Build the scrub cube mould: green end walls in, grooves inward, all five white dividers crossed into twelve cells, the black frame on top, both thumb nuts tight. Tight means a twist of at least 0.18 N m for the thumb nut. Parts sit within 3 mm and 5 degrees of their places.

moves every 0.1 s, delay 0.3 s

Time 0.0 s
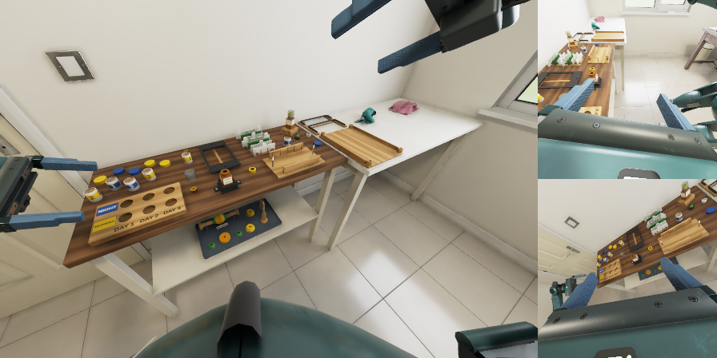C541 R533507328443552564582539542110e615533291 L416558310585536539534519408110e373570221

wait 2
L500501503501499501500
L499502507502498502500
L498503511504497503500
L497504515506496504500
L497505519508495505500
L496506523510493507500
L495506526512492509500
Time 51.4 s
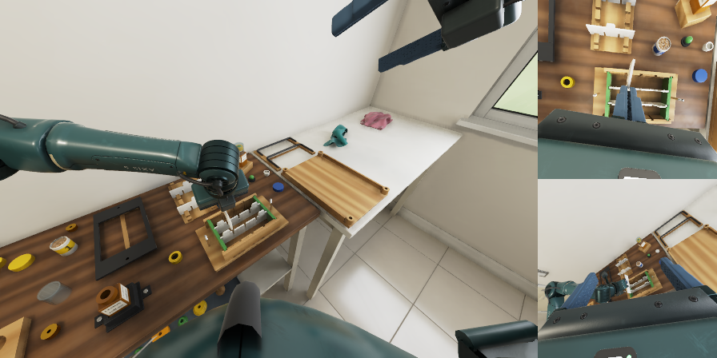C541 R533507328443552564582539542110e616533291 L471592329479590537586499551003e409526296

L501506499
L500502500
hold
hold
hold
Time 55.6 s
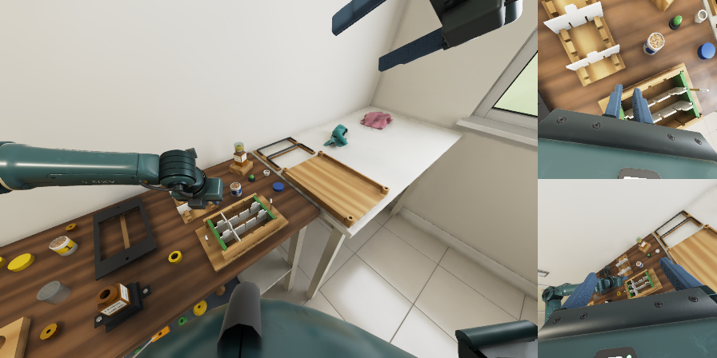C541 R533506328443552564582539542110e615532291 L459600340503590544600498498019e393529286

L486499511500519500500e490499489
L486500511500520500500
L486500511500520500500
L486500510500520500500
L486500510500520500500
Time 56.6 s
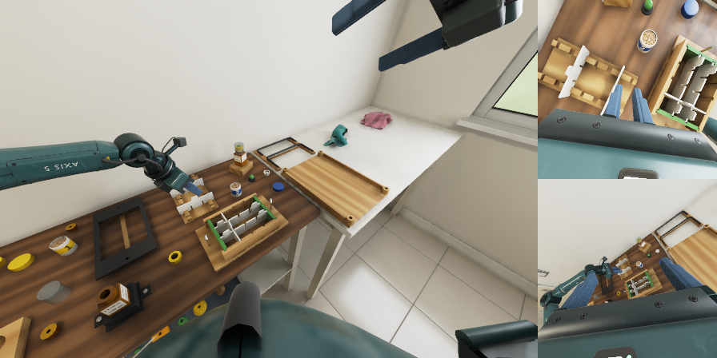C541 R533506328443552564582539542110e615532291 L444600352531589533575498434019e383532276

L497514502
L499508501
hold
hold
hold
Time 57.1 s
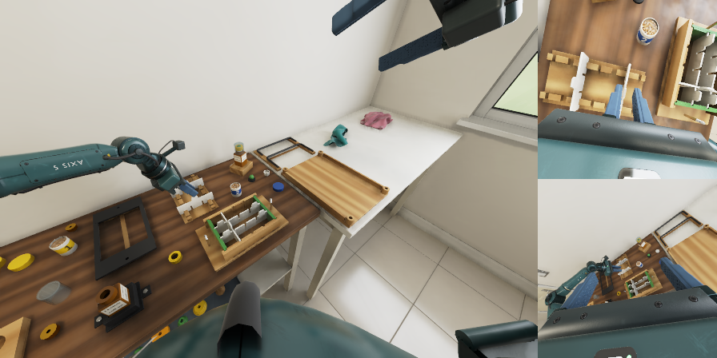C541 R533506328443552564582539542110e615532291 L440604355537589526561498421019e384537277

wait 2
L499508500501501500500
L499516501
L499520500500500501500
L501518500500500501481
L501512500
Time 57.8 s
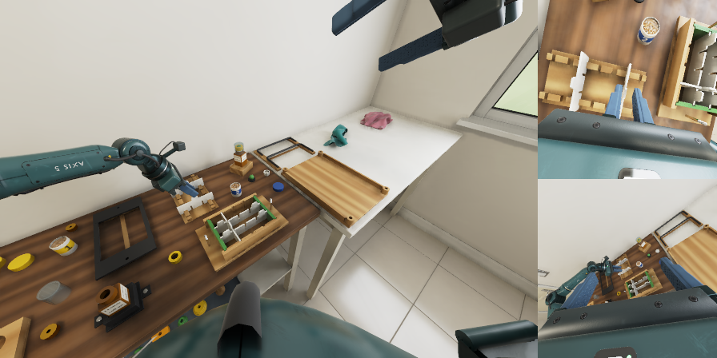C541 R533506328443552564582539542110e615532291 L440606355537589527561499420019e384538277

L500506500
hold
hold
hold
hold
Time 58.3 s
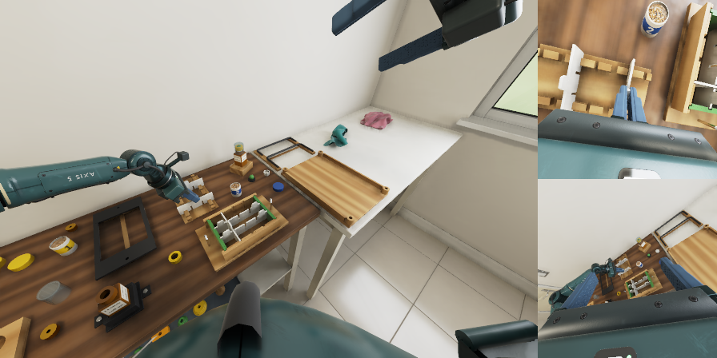C541 R533506328443552564582539542110e615532291 L440613356536589527561500420004e385541278

hold
L500489500
L500476500
L501461500500499500500e497480496
L503455499500496500500
L509462497500491500500
L514476494500485500500
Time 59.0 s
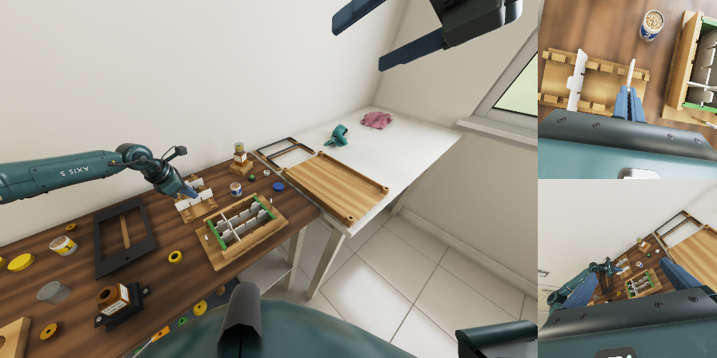C541 R533506328443552564582539542110e615532291 L440607356536589527561500420003e384539278

L517489492500482500500
L518495492500481500500
L518498492500481499500
L517499492500480500500e508489507
L517500492500480500500e511487509
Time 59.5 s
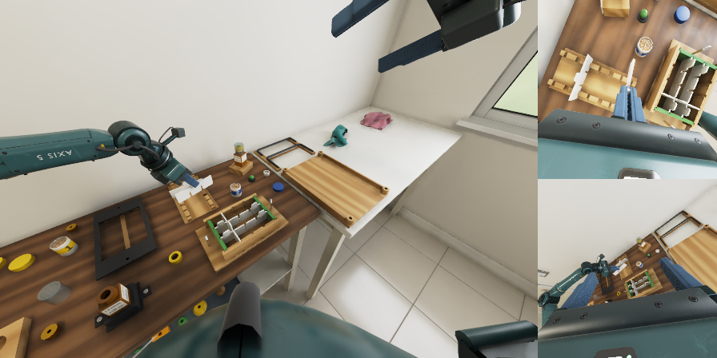C541 R533507328443552564582539542110e616533291 L446593353529589534577500436003e384530276

L517500492500481500500
L517499492499481500500
L518499492499481500500
L518499491500480500500
L517499491500480499500
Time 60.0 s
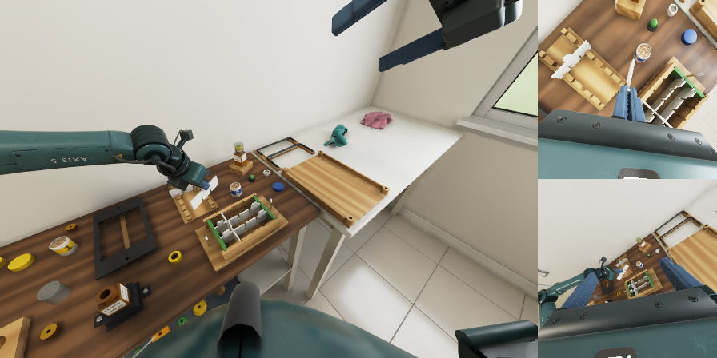C541 R533506328443552564582539542110e615533291 L455592348516589542594499465003e388524280

L517499491500481499500
L517500491500481500500
L517500490500481500500
L518499490500481500500e526494515
L518499490500481500500e528494515
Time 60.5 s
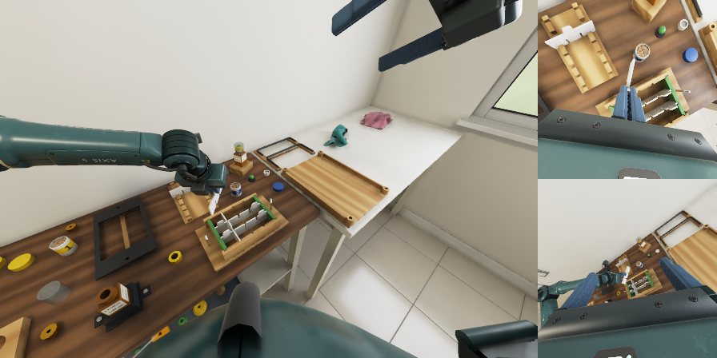C541 R533506328443552564582539542110e615532291 L464592344502590544600498499003e397521287

L517499491500480500500e528495514
L517499490500480500500
L517500490500481500500
L518501489500481500500
L517504490500482500500
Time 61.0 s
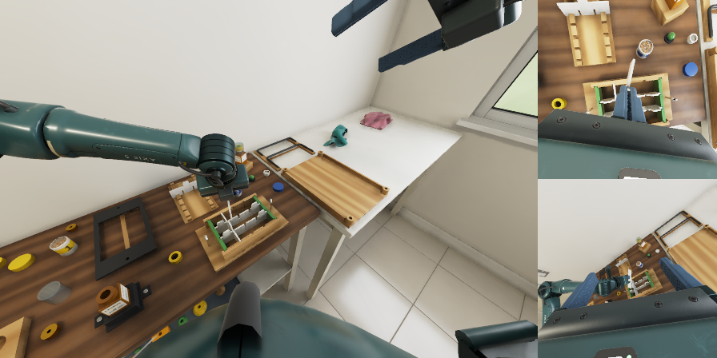C541 R533507328443552564582539542110e615533291 L473592338487590541594498534003e410519295

L512510493500488500500
L506515497500494500500
L501513499500497499500
L500507499
hold
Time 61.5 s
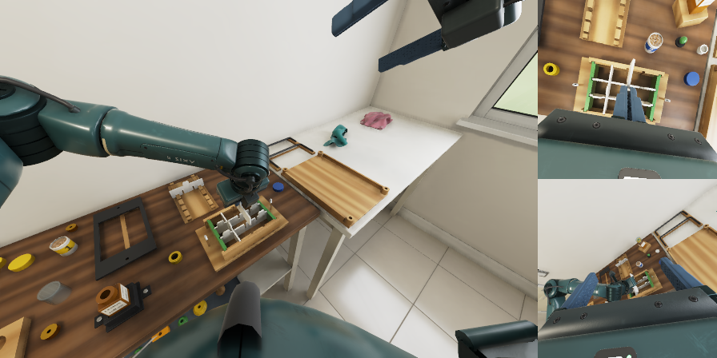C541 R533507328443552564582539542110e615533291 L481595334475590536581499558003e424521300

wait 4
L500502500
L500504500
L500509500
L500513500
L500514500
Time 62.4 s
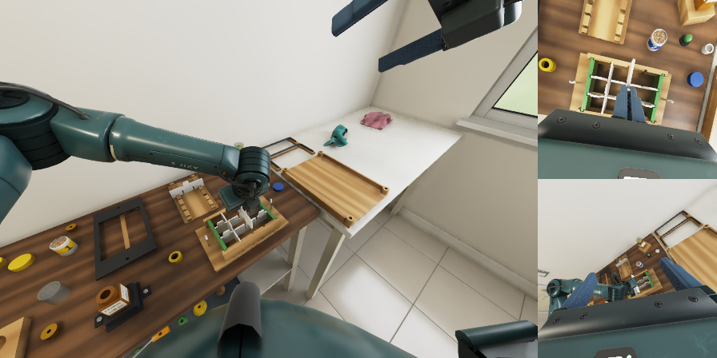C541 R533506328443552564582539542110e616533291 L481598334476590535580498560003e425523301

L499512500
L500512500
L500513500
L500516500
L500518500e504507502
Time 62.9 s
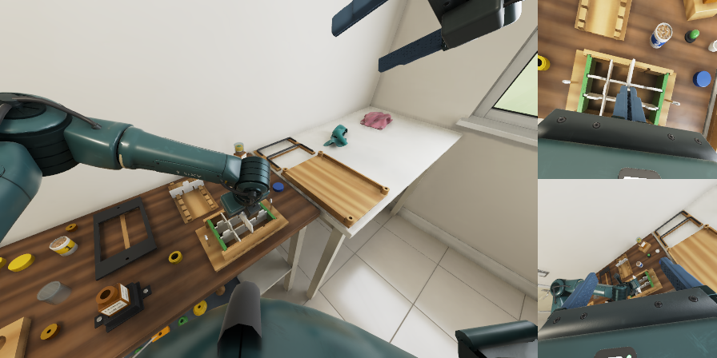C541 R533507328443552564582539542110e616533291 L481603333475590535580498560003e425526302

L500516500
L500511500
hold
L500503500
hold
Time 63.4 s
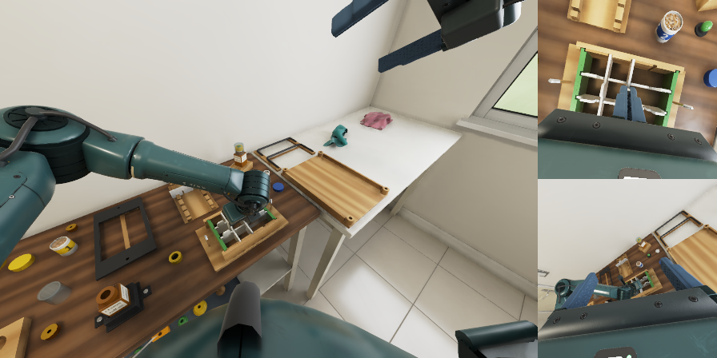C541 R533507328443552564582539542110e616533291 L481612334475590535580498560003e427530303

hold
L500503500500500500516
hold
hold
hold
L500493500
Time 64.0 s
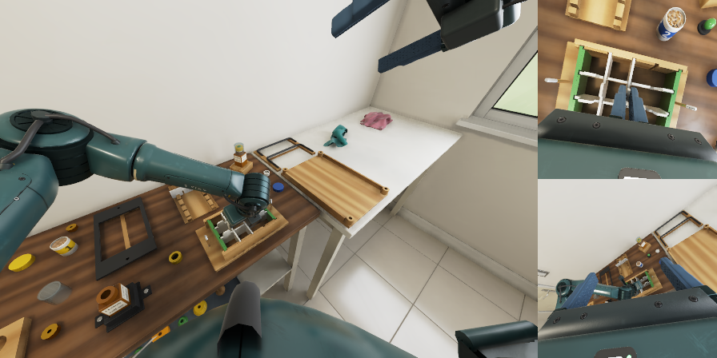C541 R533507328443552564582539542110e616533291 L481613333475590535580499560012e427531303

L500482500
L495473504500504500500
L487471510500510500500
L480477515500515500500
L477488517500518500500
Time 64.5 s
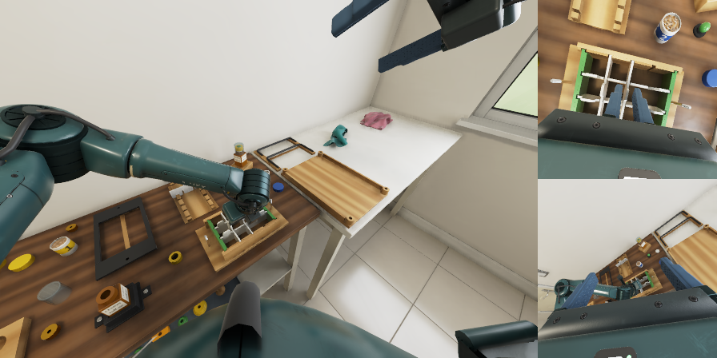C541 R533507328443552564582539542110e616533291 L481609334476590535580498560019e427530303

L476497519500519500500
L476500519500520500500
L476500519500520500500
L476500518500520500500
L476500518500519501500
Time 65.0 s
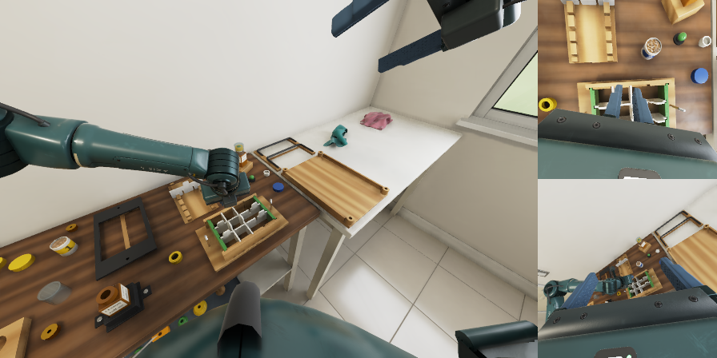C541 R533507328443552564582539542110e616533291 L470601342487590541594498534019e413524297

L476500518500519500500e478501485
L476499518500520500500e480500485
L476499518500520500500
L476500518500520500500
L476500517500520500500
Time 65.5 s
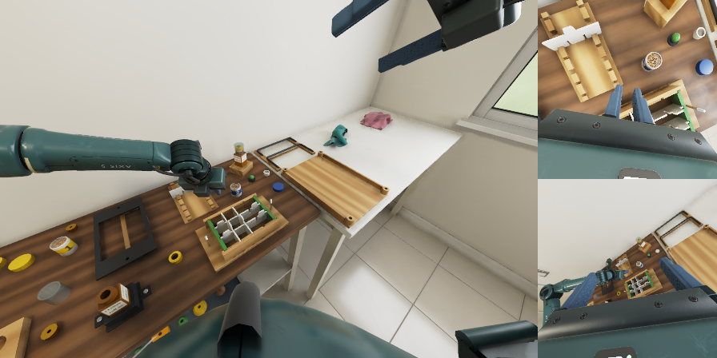C541 R533507328443552564582539542110e616533291 L458600352502590544600498499019e399525289

L476500517500520500500
L476500517500520500500
L476500517500520500500
L476499517501521500500
L477500516501521500500
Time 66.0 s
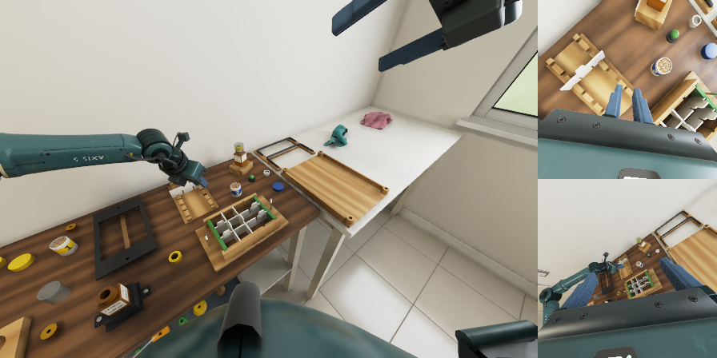C541 R533506328443552564582539542110e615533291 L445600361518590541593498465019e391527283

L476500516500520500500
L476500516500520500500
L476502516500520501500
L481507513501517501500
L489513508501510500500
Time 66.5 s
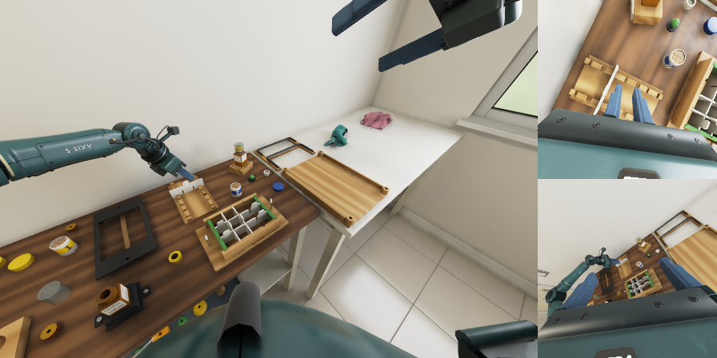C541 R533506328443552564582539542110e616533291 L432599370531589533575498434019e389535283

L495514503500504500500
L499509501
L500504501
hold
hold
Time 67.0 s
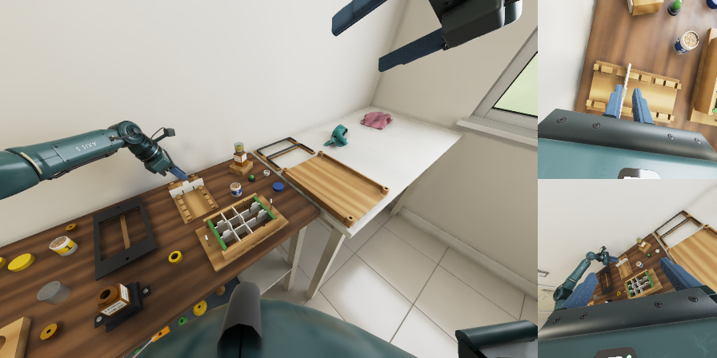C541 R533506328443552564582539542110e616533291 L425604375537589526561498421019e394542287

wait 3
L500508500501501500500
L500517500
L500521500
L500518500500500501481
L500511500
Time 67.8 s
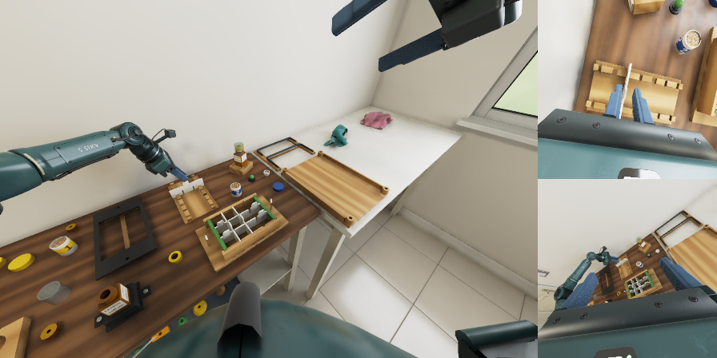C541 R533506328443552564582539542110e615533291 L425606375537589527561499421019e394543287

L501506500
hold
L500501500
hold
hold
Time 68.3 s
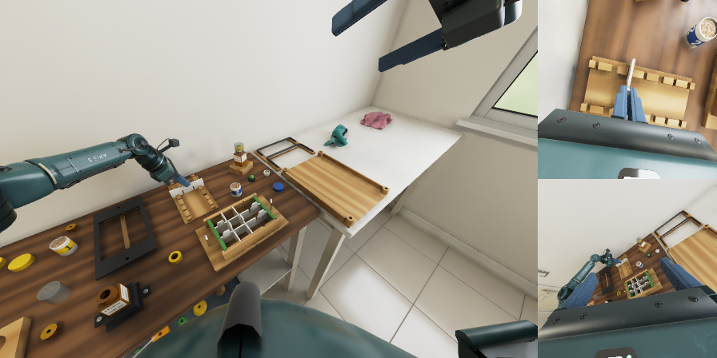C541 R533506328443552564582539542110e615533291 L425613375536589527560500420004e395546288

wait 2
L500489500
L500476500
L502460500500499500500
Re500500500 L504453498500497500500e493473495
L512460494500491500500
L521475490500485500500
L526490487500482500500
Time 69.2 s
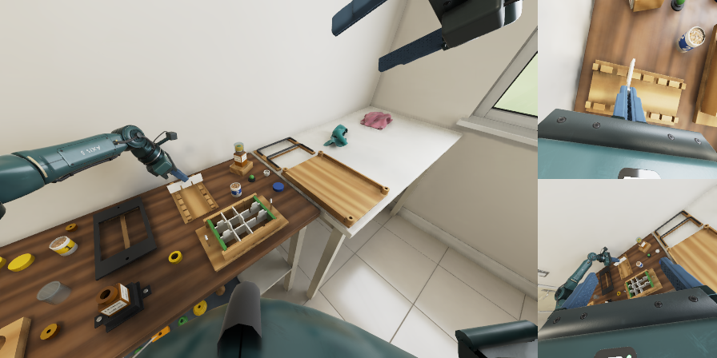C541 R533506328443552564582539542110e616533291 L426605375536589527561500421003e394542287

L528496486500481499500
L527499486500480499500
L527499486500480500500
L527500486499480500500
L527499486499480500500
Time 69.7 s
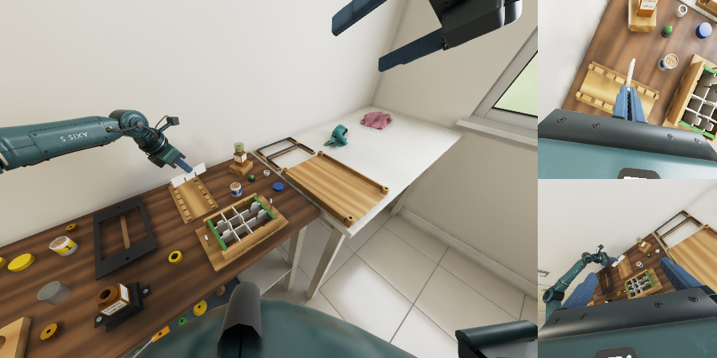C541 R533506328443552564582539542110e615533291 L436593369528589535578500438003e390531283

L527499486500480500500
L527499486500480500500e517484510
L527499486500481500500e519485511
L527499486500481500500e522486512
L527500485500480499500
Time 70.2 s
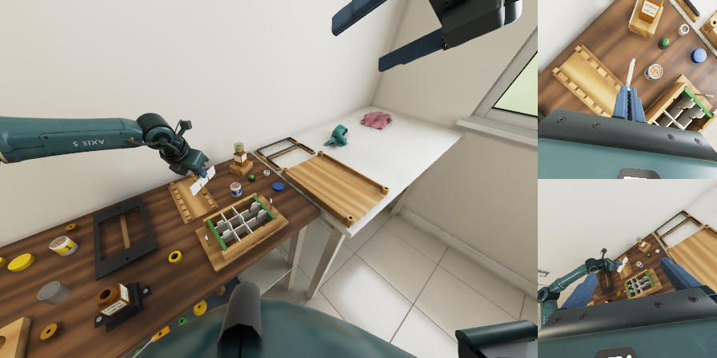C541 R533506328443552564582539542110e615533291 L450592362514590542595499469003e394523285

L527499485500480499500
L527499485500480500500
L527499485500480500500
L528500484500480500500
L527499484500481500500
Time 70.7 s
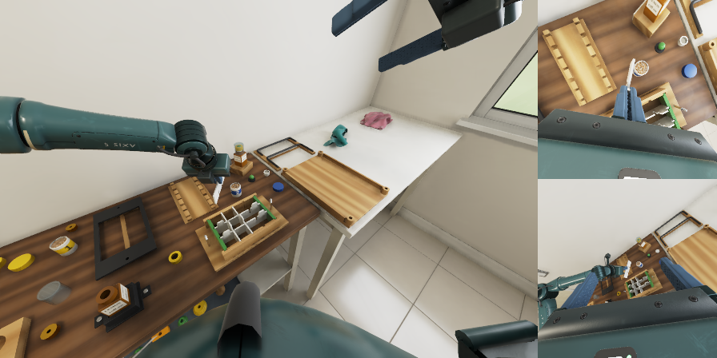C541 R533506328443552564582539542110e615533291 L464592354500590544600499503003e405517291

L527499484500481500500
L527500484500481499500
L528502484500481499500
L525504485500482500500e535501507
L517510490500488500500e526503505
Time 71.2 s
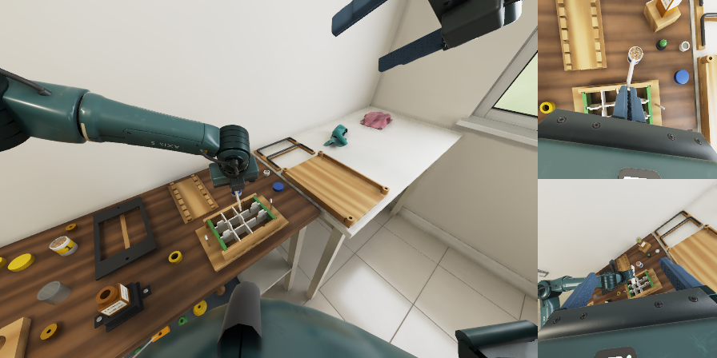C541 R533506328443552564582539542110e615533291 L478592346485590541593499537003e422514298

L508514495500494500500
L502512498
L501506500
hold
L500501500
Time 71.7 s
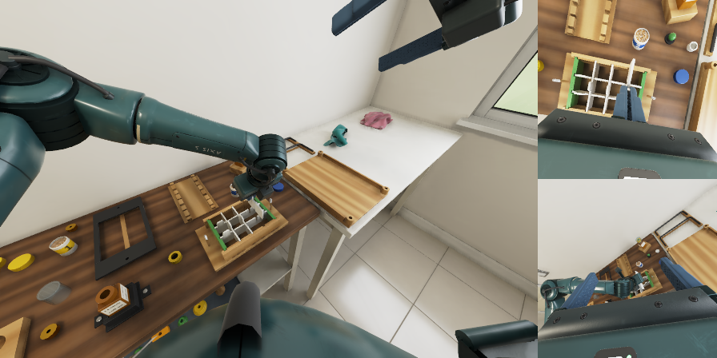C541 R533506328443552564582539542110e615532291 L489595339475590535581499559003e436516301

hold
L500500500500499500500
hold
hold
hold
L499502500500500499500
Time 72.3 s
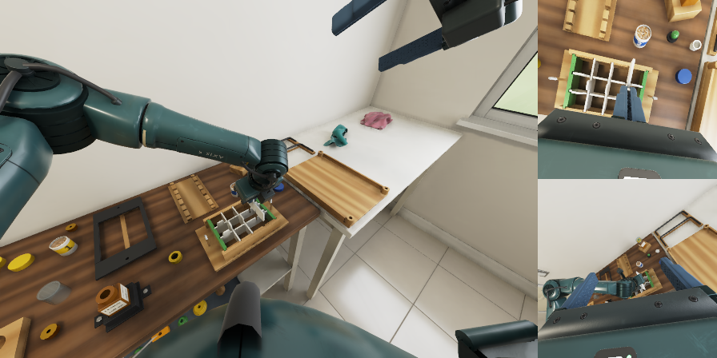C541 R533506328443552564582539542110e615532291 L489597339475590535580499560003e437517302

L499504499500499499500
L499509499
L500513500
L500513501
L500512500
L500512500
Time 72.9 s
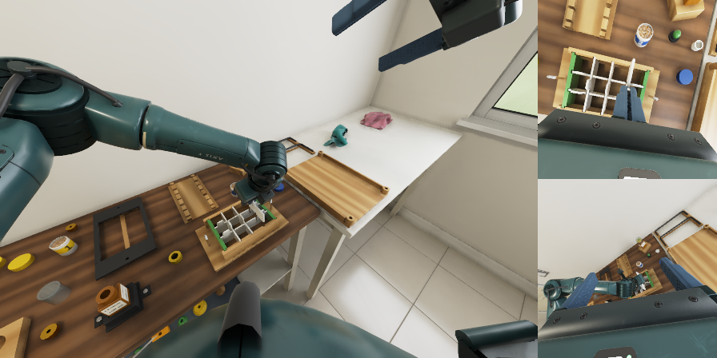C541 R533506328443552564582539542110e615532291 L489599339475591535580498561003e436518302

L501514500
L501516500
L500518500
L500515500
L500511500
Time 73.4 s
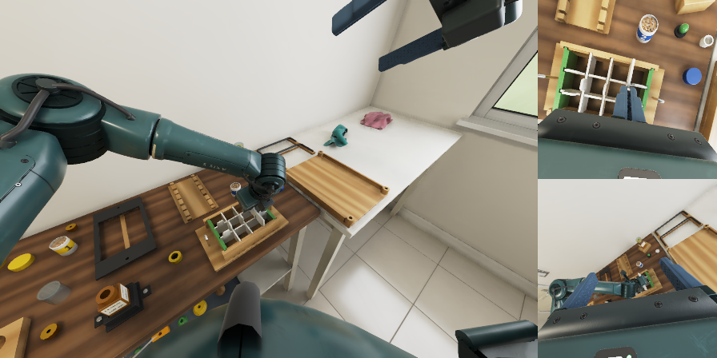C541 R533506328443552564582539542110e615532291 L489606339475591535579498561003e438522303

L500505500
hold
hold
L500502500500500500516
hold
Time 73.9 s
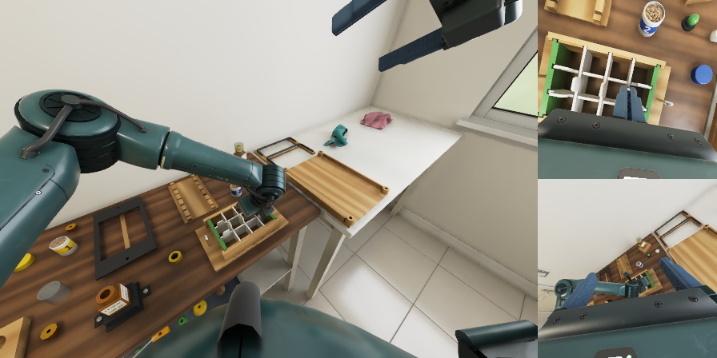C541 R533506328443552564582539542110e615533291 L489612339475590535580498561003e439526304

hold
hold
hold
L500491500
L499479500500500500509
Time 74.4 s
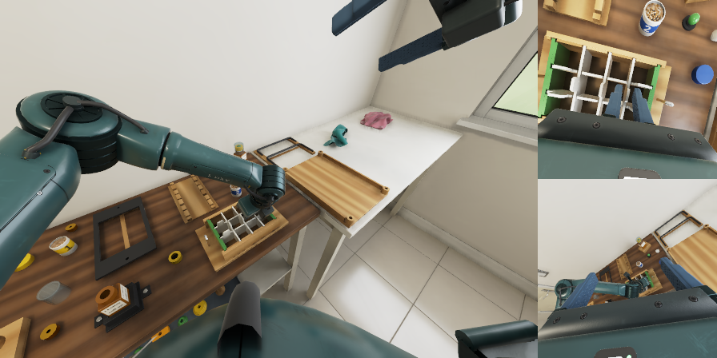C541 R533506328443552564582539542110e615533291 L489613339475590535580498561019e439526304

L487472500
L470472500
L455481499e459481488
L447492499e456488486
L444499499e455494484
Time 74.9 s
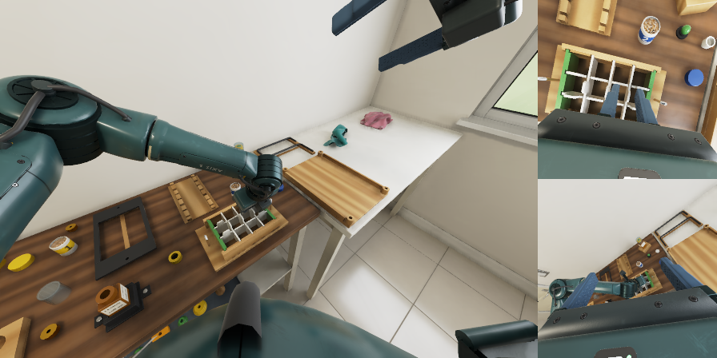C541 R533506328443552564582539542110e615532291 L485604339475590535580498561028e436522303

L443501500499500500500e455496481
L443500499
L443500499499499501500
L444501499e455509473
L444501500e456513470
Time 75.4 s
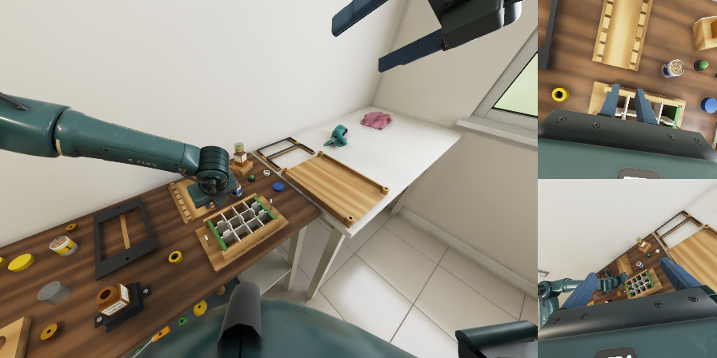C541 R533507328443552564582539542110e616533291 L458601339476591535580498560028e413516295

L443501499e456518466
L443500499e461516465
L443500498499500500500
L444501499e472516466
L449504500e477517469
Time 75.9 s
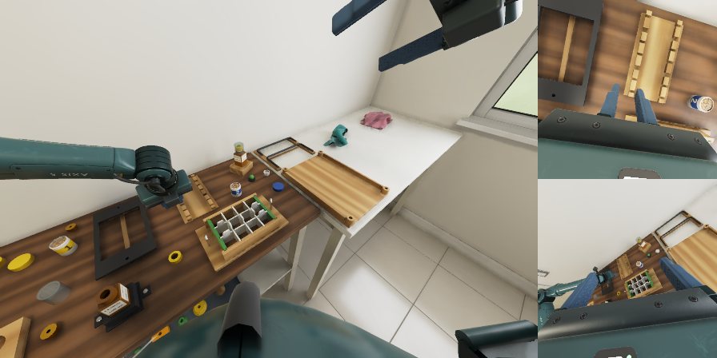C541 R533506328443552564582539542110e615533291 L428601339475591534579499561028e389520280

L456508499
L471513500500500501500
L486518500
L496515500
L500508500
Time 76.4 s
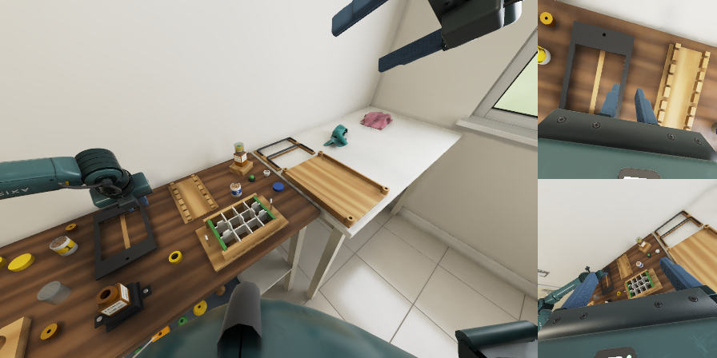C541 R533506328443552564582539542110e616533291 L402603339475591534579499561028e376528263

hold
L500501500
hold
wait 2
L502507501
L503514502500500499500
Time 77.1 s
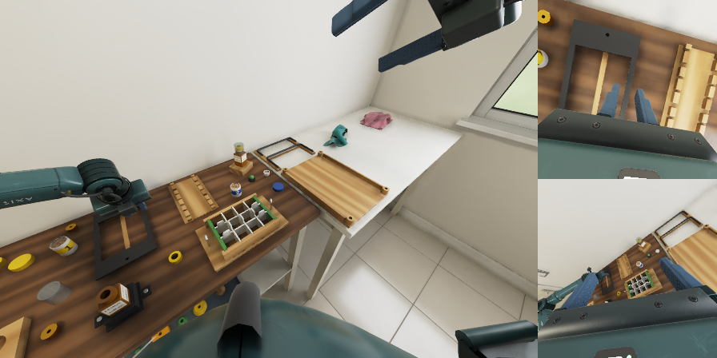C541 R533506328443552564582539542110e616533291 L400608339474591534579500561028e375531263

L503519502
L502520501
L502518500
L501515500
L500509500
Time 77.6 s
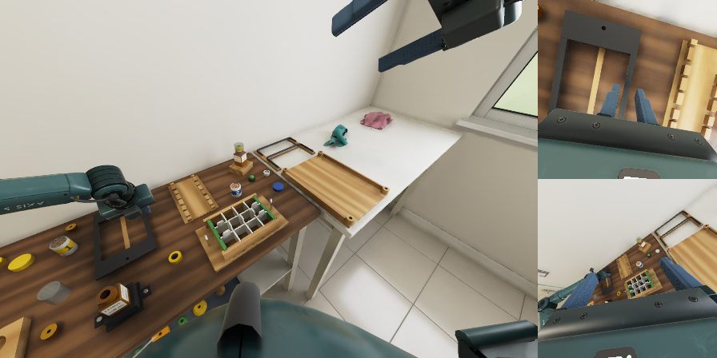C541 R533506328443552564582539542110e616533291 L401614340475591534579499561028e376533264

hold
hold
L500499500500499500472
L500500500
hold
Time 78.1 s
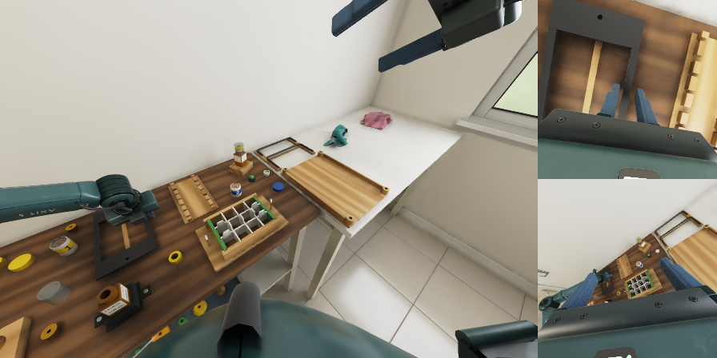C541 R533506328443552564582539542110e616533291 L401619340475591534579499561028e377535266

L500501500
hold
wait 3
L500489500
L501476500
L503460500500502500500
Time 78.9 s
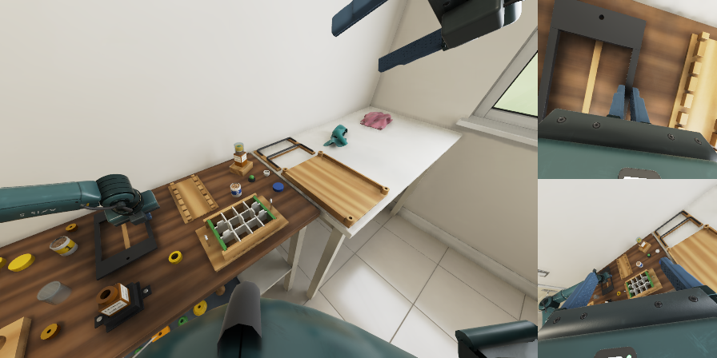C541 R533506328443552564582539542110e615533291 L401619340475591533579499562011e377535267

L508454499500504500500
L520464497500510500500
L532480495500516500500
L538492494500519500500e503494504
L539497494500519500500e504493506
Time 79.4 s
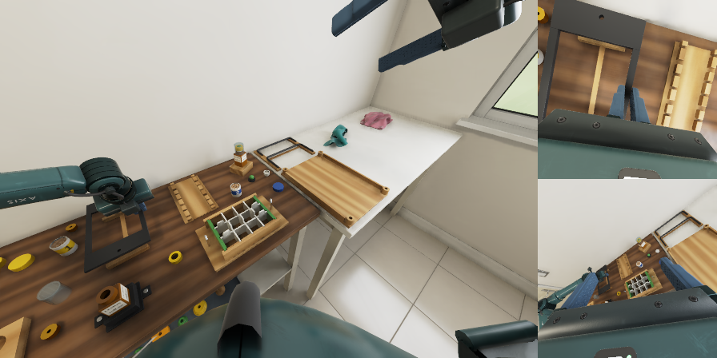C541 R533506328443552564582539542110e616533291 L403605339476591535580499559011e375531262

L540499493500519500500
L539499493500519500500
L539499493500520500500
L539500493500519500500
L540499493500519500500
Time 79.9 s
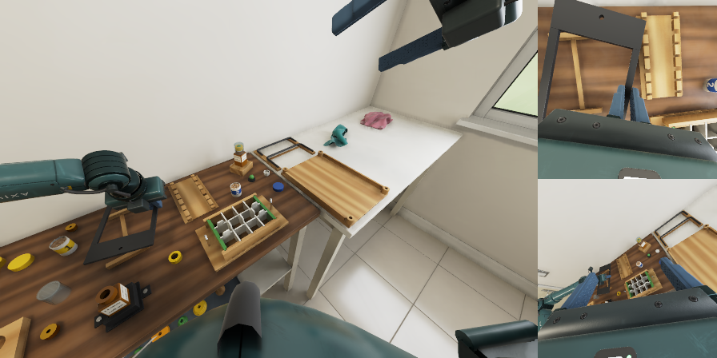C541 R533506328443552564582539542110e615532291 L421600336488591541595499531011e376528264

L539499492500519500500e510495514
L539499492500520500500e510494514
L539499492500519500500e512496516
L540500492500519500500e513498517
L539499492500519500500e515496517
